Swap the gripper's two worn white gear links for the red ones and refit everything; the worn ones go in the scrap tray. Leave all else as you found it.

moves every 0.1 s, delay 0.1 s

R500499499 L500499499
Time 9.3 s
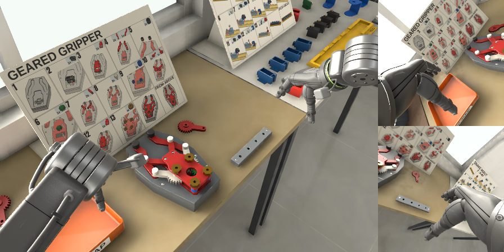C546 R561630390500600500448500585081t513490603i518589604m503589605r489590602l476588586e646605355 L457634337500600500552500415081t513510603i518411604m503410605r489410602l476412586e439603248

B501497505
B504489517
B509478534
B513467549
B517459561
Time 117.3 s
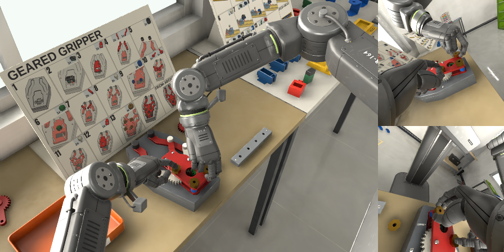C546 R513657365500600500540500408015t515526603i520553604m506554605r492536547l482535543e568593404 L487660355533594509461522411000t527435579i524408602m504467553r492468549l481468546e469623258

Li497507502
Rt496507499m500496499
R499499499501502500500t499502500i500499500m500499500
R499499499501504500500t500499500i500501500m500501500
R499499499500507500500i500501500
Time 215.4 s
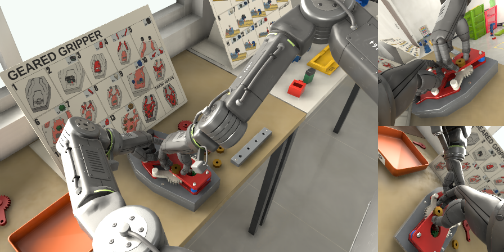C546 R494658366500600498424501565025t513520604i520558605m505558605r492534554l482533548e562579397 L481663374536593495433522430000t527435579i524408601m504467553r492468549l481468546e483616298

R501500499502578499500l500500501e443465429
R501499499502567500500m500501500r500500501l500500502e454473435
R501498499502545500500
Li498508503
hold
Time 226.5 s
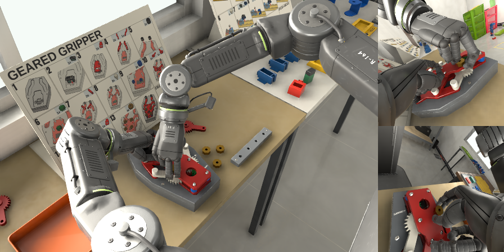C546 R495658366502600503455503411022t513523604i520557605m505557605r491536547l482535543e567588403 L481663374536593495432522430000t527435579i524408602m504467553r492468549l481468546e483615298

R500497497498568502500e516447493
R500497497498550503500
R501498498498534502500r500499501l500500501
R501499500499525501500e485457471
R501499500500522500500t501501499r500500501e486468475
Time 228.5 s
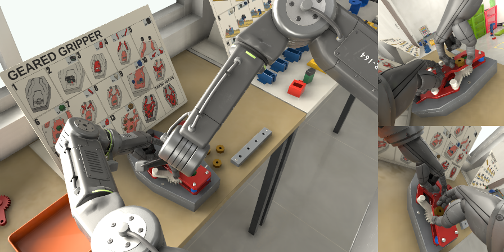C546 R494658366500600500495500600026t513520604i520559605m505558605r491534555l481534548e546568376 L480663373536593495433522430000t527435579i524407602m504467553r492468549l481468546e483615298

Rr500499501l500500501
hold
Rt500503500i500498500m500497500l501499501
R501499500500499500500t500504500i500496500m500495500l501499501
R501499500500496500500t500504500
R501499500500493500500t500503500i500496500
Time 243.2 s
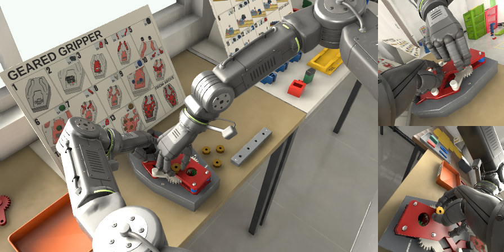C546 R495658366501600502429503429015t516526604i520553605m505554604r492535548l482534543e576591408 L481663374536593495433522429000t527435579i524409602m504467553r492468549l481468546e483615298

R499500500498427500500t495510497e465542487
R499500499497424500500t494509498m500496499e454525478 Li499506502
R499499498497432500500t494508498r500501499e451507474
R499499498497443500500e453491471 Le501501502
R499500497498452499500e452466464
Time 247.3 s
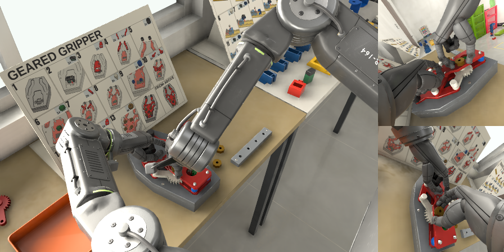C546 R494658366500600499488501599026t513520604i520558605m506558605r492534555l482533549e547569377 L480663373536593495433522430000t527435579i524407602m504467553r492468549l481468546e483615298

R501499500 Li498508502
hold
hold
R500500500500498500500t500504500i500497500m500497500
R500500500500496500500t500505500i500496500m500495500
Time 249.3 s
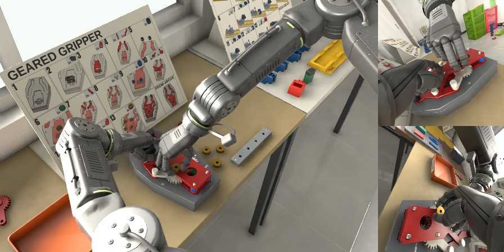C546 R495658365502600502415502447015t515525604i519552604m505553605r492534548l482534544e576586407 L481663373536593495433522429000t527435579i524408602m504467553r492468549l481468546e483615298

R499500502498435500500
R499500501498427500500e465542487
R499500500497424500500t494508498r499501499e454525478 Li499506502
R499499499497432500500e451506474 Li499507502
R498499498497443500500e452489470 Le501501502
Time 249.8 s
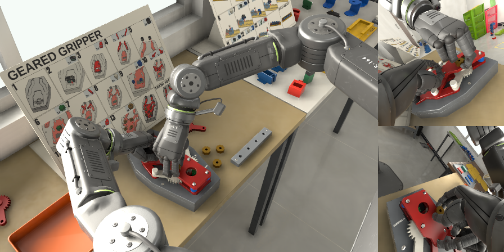C546 R495658366501600502483502401015t515527604i520553605m505554605r492535547l482535543e565601403 L481663374536593495433522429000t527435579i524408602m504467553r492468549l481468546e483616298

R498500497498452500500e452464464
R498500497499459500500e451448455
R498498499500472500500e463454461 Li498507503
Rt494510497m501498500r500501500
Li498506503
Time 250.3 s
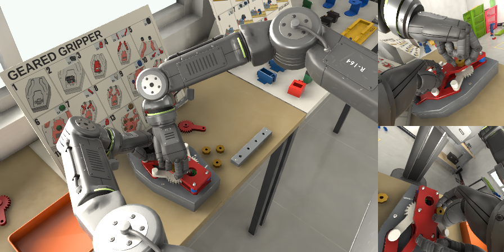C546 R495658366501600500542499409015t514525604i519552604m505553605r491535547l482535543e550586390 L481663374536593495433522430000t527435579i525408602m504467553r492468549l481468546e483615298

R498499499m500497499 Li498505502
hold
Rt496508497
R498499497500501500500t498504499i500498500m500497499
R498499497500502500500t500499500i500499500m501500500
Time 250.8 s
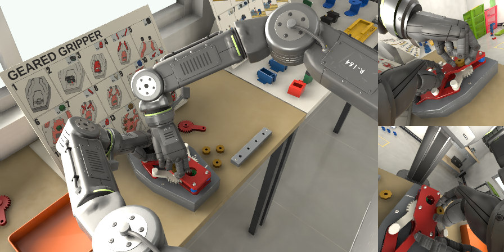C546 R495658366501600500544500410016t513526604i520553605m506555605r491536547l482535543e549586389 L481663374536593495433522430000t527435579i524408602m504467553r492468549l481468546e483615298

R498499497500505500500i500501500m500501500e504505504
R499499498500509500500t499499500i500502500m500502500e507508509
R500499498500525500500t499498500i500502500m500502500e520513522
R501499499500545500500i499502500m500503500e539518536
R501499500500563501500m500502500e553520543 Li497505502
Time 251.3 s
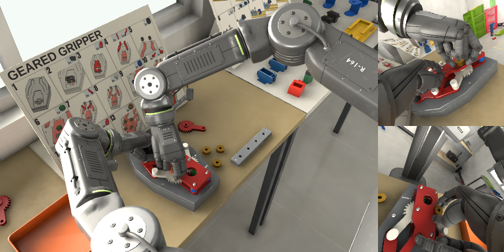C546 R494658365501600501522501402022t513522604i520556605m506558606r491536547l482535543e555588395 L480663373536593495433522430000t527435579i524407602m504467553r492468549l481468546e483615298

R501498500500573501500i500500499
R500497500500577501500
R499497498499578502500t500499500i501500500r500500501l500499501e532454506
R500497497498567502500i500500501 Li498505501
R501497497498549502500r500500501l500499502
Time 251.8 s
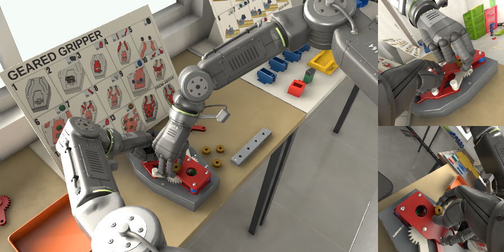C546 R494658366502600502429502430024t513521604i520556605m506559606r491536548l482534543e571580403 L481663374536593495432522430000t527435579i524408602m504467553r492468549l481468546e483615298

R502498498498533502500i500501500r500500501l500499503 Li498505501
R501499500500524501500r500500501l500500501e485459471
R501499500500521500500r500500501l501500501e487470476 Li498506502
R501499500500520500500r500500501e492482485 Li498507502
R501499499500520500500
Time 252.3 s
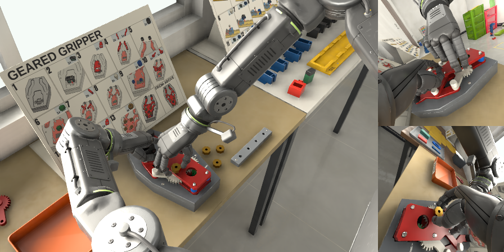C546 R494657366501600500407501463025t513520604i520557605m506559606r491536550l482534546e567563393 L481663373536593495432522430000t527435579i524408601m504467553r492468549l481468546e483615298

R501500498500521500500r500500501l500500501
R500501497500533500500m499500500r500500502e514540529 Li498507503
R500500499500550500500i500501500r500498503l500500502e509553530
R499498501501565501500r500498503l500500502
R498497503501574502500r500499503e473529496 Li498506502
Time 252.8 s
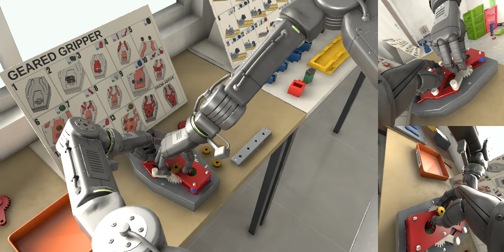C546 R495658365503600499401503513026t513521604i520558605m505561606r492534553l482534548e570576401 L481663374536593495433522430000t527435579i524408602m504467553r492468549l481468546e483615298

R499498501502577502500m500497499l500500501e455504473
R500499499502578501500l500500501e444482452
R500500498502578500500t500499500r500500501e442472439
R500499499502577499500e446470431
R501499499502561500500e460479442
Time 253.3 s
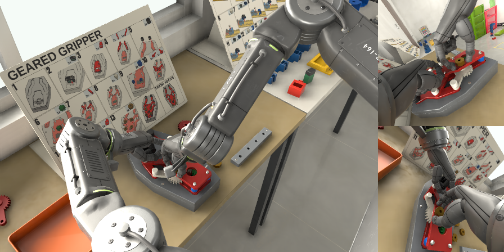C546 R494658366500600498464502593026t513520604i520558605m505558605r492534555l482534549e551572385 L481663373536593495433522430000t527435579i524408602m504467553r492468549l481468546e483615298

R501498499502538500500m500501500 Li499506502
hold
hold
hold
hold
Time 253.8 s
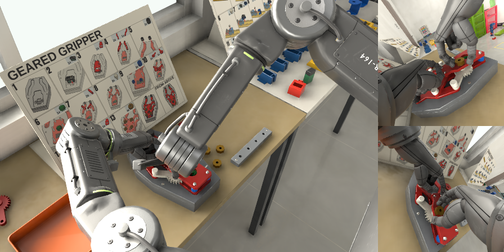C546 R494657365500600500496500600026t513520604i520558605m505559605r492534555l482534549e546569376 L480663374536593495433522430000t527435579i525408602m504467553r492468549l481468546e483615298

R500499500500499500500t500504500i500497500m500496500l501499501
R500499500500497500500t500505500m500495500
R501499500500493500500i500497500m500495500 Li498507503
R501500500500486500500t500500499i500501500m500499499
R501500500500468500500t500504499i500499500m500497499r500500499l500500499
R501500499499447500500t501508498i499497499m500496498r500500497l500500498e528504536 Li498506502
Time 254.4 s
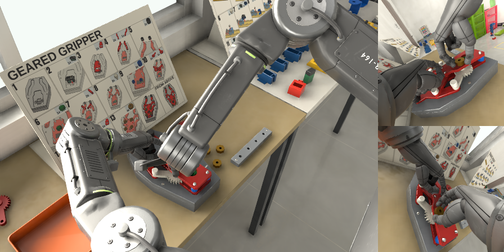C546 R494657366500600500487500599020t513523604i520556605m505556605r492534555l482533550e548568377 L480663373536593495433522430000t527435579i525408602m504467553r492468549l481468546e483615298

R502500499499432500500t501510498m500495498e541511551 Li498505502
R502499499499425500500i499497499l501500498e552524562
R502499500500423501500t499509498i500497500m499495499r500500498l501501498e557529559
R501499501500423501500r500500498e556531551
R501499501500428502500t498509497m500494498r500500498l500500498e548528538
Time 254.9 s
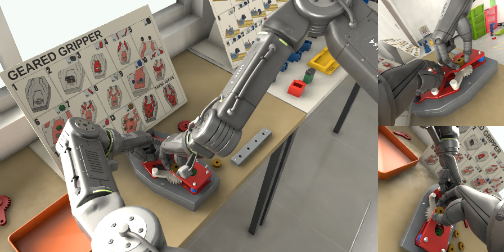C546 R494657365502600500412502548015t515526604i519553604m505555605r492534552l483533547e566575398 L481663373536593495433522430000t527435579i524407602m504467553r492468549l481468546e483615298

R501499501499434501500t497509497i500497499r500500498l500500498e534515523 Li498505501
R501500502499441501500r500500498
R499499502499446502500e512513509
R497498502499451503500r500501498l500501498e511538514 Li498507502
R498499501498451502500
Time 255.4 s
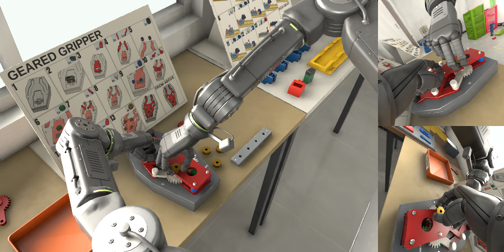C546 R495657365502600502409502458014t515526604i520552604m505554605r492534549l482534544e575581405 L481663373536593495433522430000t527435579i524407602m504467553r492468549l481468546e483615298

R499499502498443501500
R499500501498434500500t495510497m500496499r500501499
R498500500498426500500
R498500500497425500500e453526478
R498499499497433500500t493508497i499496499l500501500e451508473 Li499507502
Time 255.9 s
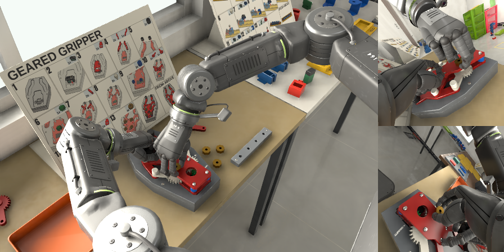C546 R495657366501600502475502403014t516527604i520553605m506554605r492536547l482535543e568600405 L481663374536593495433522430000t527435579i524408602m504467553r492468549l481468546e483615298

R498499498497444500500e453488470 Le502499503
R499500496498452500500e453465464
R498499497499460500500e454449456
R497498498500474500500e465456462 Li498506502
R497498499501487500500t494511497i500499500m500498500
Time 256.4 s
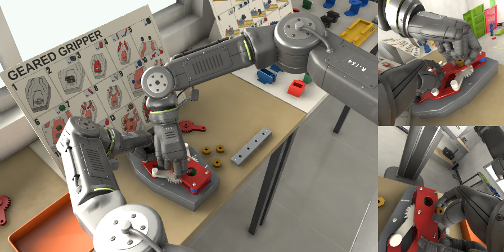C546 R495658366501600499538499407015t514525604i520551604m506553605r492536547l482535543e551588391 L481663374536593495433522430000t527435579i525409602m504467553r492468549l481468546e483615298

R498498499
Li498507503
Ri499497499m500495498
Rt496508498 Li498506502
R498499497500501500500t498503499i500499499m500498499 Li498506502
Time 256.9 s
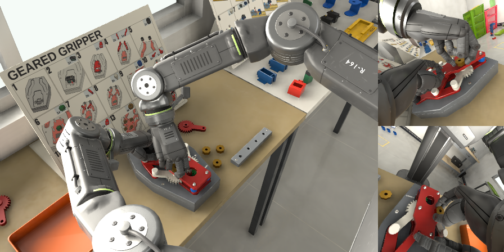C546 R495657366500600500544500410015t513526604i520553605m506555606r492536547l482535543e549585389 L481663374536593495433522430000t527435579i524408602m504467553r492468549l481468546e483615298

R498499497500503500500t500500499i501500500m499500500
R498499497500506500500t500499500i500501500m500501500e503506505 Li498505502
R499499498500510500500t499499500i500502500m500502500
R500499499500526500500t499499500i500503500m500503500e521514523
R501499499500547500500t499499500i500502500m500503500e541519537
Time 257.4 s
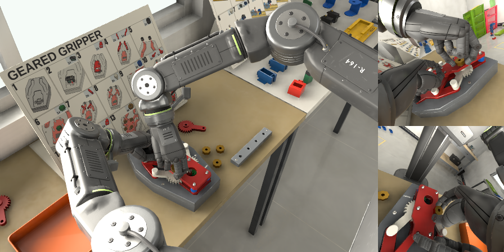C546 R494657366500600501537500407020t514523604i521555605m506557606r492536547l482535543e552587392 L480663373536593495433522430000t527435579i524407602m504467553r492468549l481468546e483615298

R501499500500564500500e556522544
R501498500500574501500t499499499
R501497500499577502500e549481524
R500496498499577502500t500499500i500501500m500501500r500500501l500500501
R500497497498565502500r500498502l500500502
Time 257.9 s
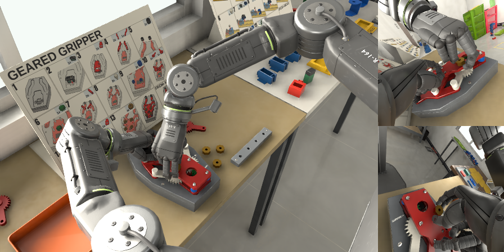C546 R494657366501600502442503419024t513521603i520557605m506559606r492536547l482535543e571585404 L481663374536593495433522430000t527435579i524408602m504467553r492468549l481468546e483615298

R501497497498547502500t500499501m499500500r500498505l500498504
R501498498498532501500r500500504l500499502
R501499500500524501500r500500503l500499501e485458470 Li498506501
R501499501500521500500r500500502l500500501e487469475
R502499500500520500500e492481484
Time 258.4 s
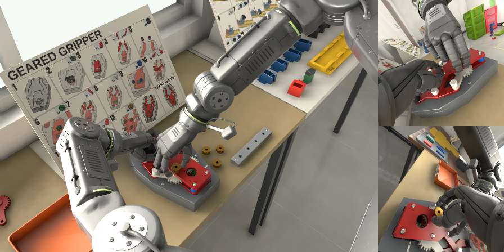C546 R494657366500600500410500456026t513520604i521558605m505559606r492534552l481534546e568565395 L481663374536593495433522430000t527435579i524408602m504467553r492468549l481468546e483615298

R502499499500519499500r500500502l500500501 Li498507502
R501500498500521500500i499501501l501499503
R500501497500535500500e513542530
R499500499501552501500r500500501e508556531
R498498502501567501500m500499500 Li498507503
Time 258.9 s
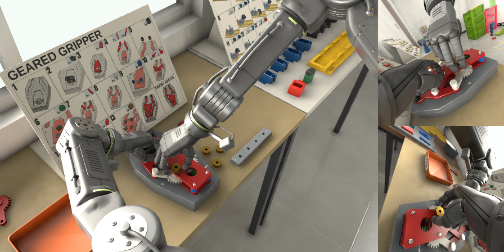C546 R495658365503600500400503496026t513520604i520559606m505559606r492534555l482533550e571572400 L481663374536593495432522430000t527435579i524408601m504467553r492468549l481468546e483615298

R498497503501575502500e472525494
R499498501501577502500e455504473
R500499498502578501500e444483453 Li498506502
R501500498502578500500e442471437
R501499499502577499500e446469429
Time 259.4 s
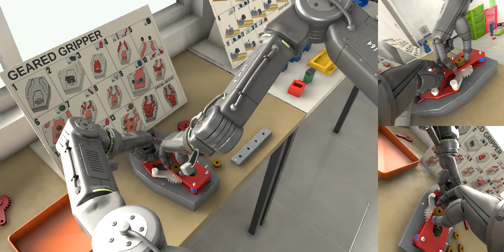C546 R494657366501600498438502579026t513520604i520559606m505558606r492534555l482533550e555574390 L481663374536593495433522430000t527435579i524408602m504467553r492468549l481468546e483615298

R501498499502559499500e461478442
R500498499502535500500
R501499499501515500500
R501499500
hold
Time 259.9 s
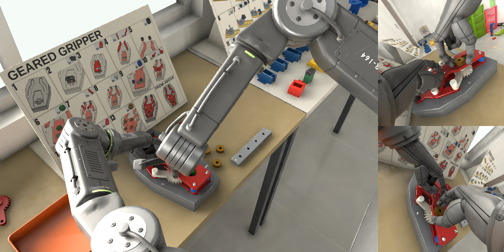C546 R494657366500600500496500600026t513520604i520559606m505558606r492534555l482533550e546568376 L480663373536593495433522430000t527435579i524408602m504467553r492468549l481468546e483615298

hold
R500500499500498500500t500504500i500494500m500495500
R500500500500496500500t500505500
R501500500500493500500t500501499i500497499m500499499
R501499500500487500500t500504499i500498499m500498499r500500499
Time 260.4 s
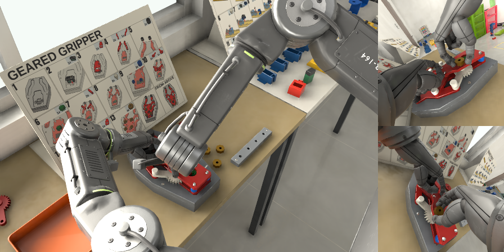C546 R494657366500600500494500600019t513523605i520555606m505556606r492534555l482533550e546568376 L480663374536593495433522430000t527435579i524408602m504467553r492468549l481468546e483615298

R501499500500468500500t500509498i500496498m500496498r500500497l500500498
R501500499500448500500t500507499i500497499m500497499e528504536
R501500499500432500500t500507498i500496499m500496498e542515554
R501499500499425500500t500508498m500495499r499500498l501500498e552525562
R501499500499423500500t499508498m500495499r499500498e557528559
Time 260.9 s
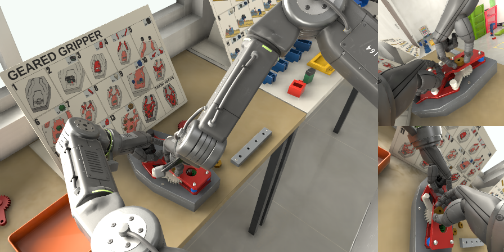C546 R494657365501600500441501580015t514526604i520552605m505555605r492534552l482533548e557570389 L480663373536593495433522430000t527435579i524408602m504467553r492468549l481468546e483615298

R502499500500423501500t499509497i499497499r500500498l501500498e556529550
R502499501500429502500r500500498l500500498e548527538
R502499501499435502500m500496498r500500498e534515523
R501499501499441502500t498509497m500495498r500501498l500500498
R499499501499447502500e512513509
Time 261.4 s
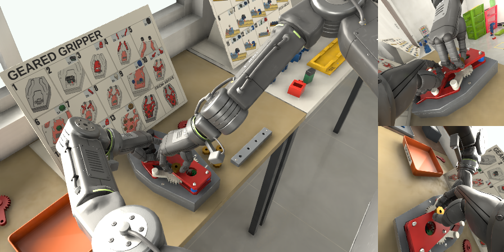C546 R495657365503600501401503486014t514527603i520552605m505555605r492534549l482533544e574578403 L481663374536593495433522430000t527435579i524408602m504467553r492468549l481468546e483615298

R497498501499451502500e510537514
R497499501499452502500e509561517
R499499502498444501500r500501499l500501500
R499500502498434500500
R499499501498426500500e466540488
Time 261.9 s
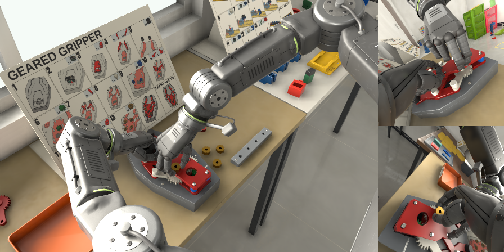C546 R495657366501600502429503429015t515526604i520552605m505554605r492535548l482534544e575595408 L481663374536593495433522430000t527435579i524408602m504467553r492468549l481468546e483615298

R499499499497424500500e454525478
R499499498497432500500t496508498l500501499e451508474 Li499505503
R499499498497443500500e453490470 Le502499502
R499499497498452500500e451464464 Li498505502
R499499497499459500500e452446455 Li497510503
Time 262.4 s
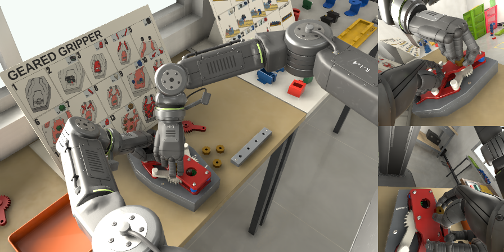C546 R495657366500600500515500401015t515526604i520553605m505554605r492536547l482535543e558597398 L480663374536593495433522430000t527435579i525407603m504467553r492468549l481468546e483615298

R498498499500473500500e464453461 Li498506501
R497498500501486500500t496511497i500499500m500498499 Li498507502
Li498506502
Ri500498500 Li498505501
Rt496509497i499497499m500495498 Li498504501
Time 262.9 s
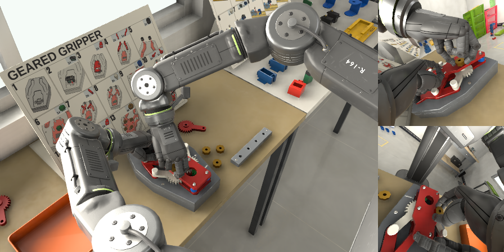C546 R495657366501600500544500410015t514526604i520553605m505555605r492536547l482535543e549585389 L481663374536593495433522430000t527435579i524408602m504467553r492468549l481468546e483615298

Ri499496499 Li498505501
R499499497500501500500t498504499i500498499m500497499
R499499498500502500500t501500500i501500500m499500500 Li498505502
R499499498500505500500t500499500i500501500m500501500e505505505
R499499498500509500500t499499500i500502500m500502500e507508509
